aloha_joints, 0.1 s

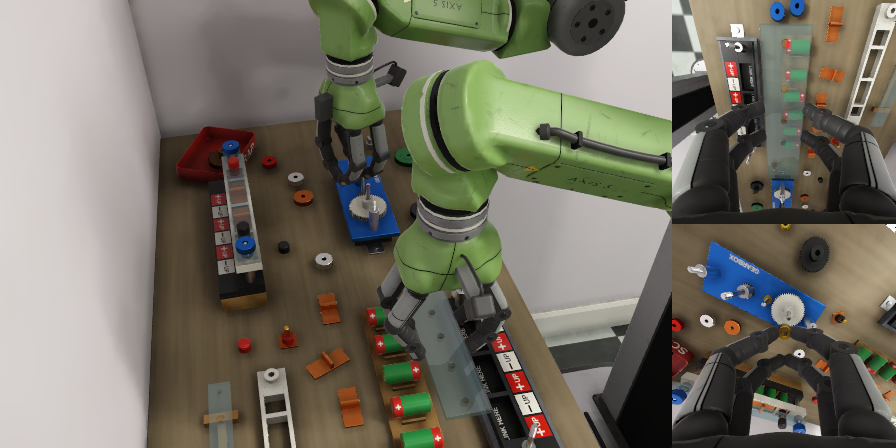R joints -5 -9 30 86 129 136 15, 452 -167 115, 1 0 -100, -48 88 0, 10, tips 19 -12 146, 18 14 146, -18 6 146, -18 -5 146. L joints -5 -24 53 80 126 141 -50, 424 167 151, -1 -1 -100, 100 0 -1, 38, tips 18 27 146, 18 -28 147, -18 -27 146, -18 27 146. Torso joints 834. Base. Camera 587 585 683, -11 -74 -66, -98 17 -3
[-0.086, -0.414, 0.923, 1.394, 2.197, 2.455, -0.865, 0.30, 0.018, 0.027, 0.146, 0.018, -0.028, 0.147, -0.018, -0.027, 0.146, -0.018, 0.027, 0.146, -0.081, -0.153, 0.518, 1.510, 2.253, 2.373, 0.266, 0.08, 0.019, -0.012, 0.146, 0.018, 0.014, 0.146, -0.018, 0.006, 0.146, -0.018, -0.005, 0.146, 0.834, 0.000, 0.000, 0.000]

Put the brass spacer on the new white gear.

[-0.086, -0.407, 0.920, 1.388, 2.198, 2.453, -0.863, 0.19, 0.018, 0.011, 0.141, 0.018, -0.008, 0.141, -0.018, -0.008, 0.141, -0.018, 0.007, 0.140, -0.087, -0.170, 0.503, 1.522, 2.265, 2.359, 0.288, 0.00, 0.019, -0.003, 0.142, 0.018, 0.001, 0.142, -0.018, -0.006, 0.140, -0.018, 0.006, 0.140, 0.834, 0.000, 0.000, 0.000]
